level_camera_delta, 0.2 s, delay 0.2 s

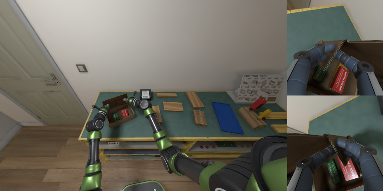R -138 663 598, -41 63 66, 87 49 8, 1, tips 0 -3 143, 12 10 146, -12 21 146. L -308 664 513, -28 63 72, 58 -49 65, 2, tips 0 3 143, 12 -9 146, -12 -23 146. Base. Camera 840, 0 71 70, 100 0 0

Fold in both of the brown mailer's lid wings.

R509519482519494506499t500508497i500491496m500493498 L511518483517511509498t500494496i500509496m500508498 B500500500
